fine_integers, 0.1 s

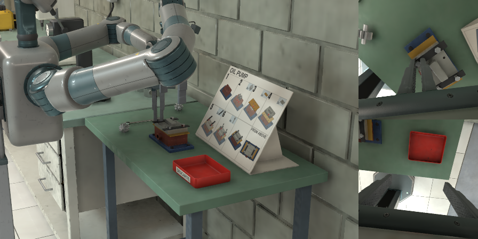R 428 -282 280, 0 0 -100, 0 -100 0, 128. L 522 58 92, 0 0 -100, 89 -46 0, 12. Camera -258 -1834 756, 40 86 -31, 91 -42 0
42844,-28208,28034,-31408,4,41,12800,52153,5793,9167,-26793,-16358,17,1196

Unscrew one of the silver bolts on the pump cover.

42827,-28201,28047,-31414,5,22,12800,52073,5812,9105,-26785,-16352,25,2196
